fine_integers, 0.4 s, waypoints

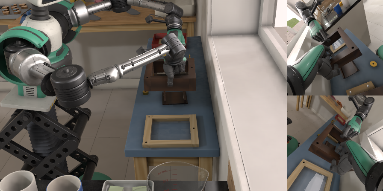R 536 -126 992, -1 11 -99, -1 99 11, 10, tips 18 28 108, 18 63 109, 6 45 63, -10 43 56, -22 42 51. L 538 31 992, 1 -11 -99, 0 99 -11, 10, tips 17 -29 107, 18 -63 108, 7 -45 63, -10 -43 56, -22 -41 51. Base. Camera 570 -1276 1552, -10 88 -47, 99 8 -7
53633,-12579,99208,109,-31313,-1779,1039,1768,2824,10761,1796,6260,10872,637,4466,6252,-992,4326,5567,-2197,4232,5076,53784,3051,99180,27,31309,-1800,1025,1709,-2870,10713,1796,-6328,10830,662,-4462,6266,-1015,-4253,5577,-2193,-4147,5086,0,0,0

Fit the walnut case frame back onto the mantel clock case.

53641,4024,100508,-3,-31355,-1887,0,1955,5020,9483,2286,3993,9297,637,4468,6243,-1022,4265,5590,-2146,4190,5107,53873,19520,100588,140,31360,-1903,0,2029,-5145,9402,2263,-4127,9301,662,-4464,6257,-1062,-4206,5608,-2142,-4104,5180,2,-8,-1
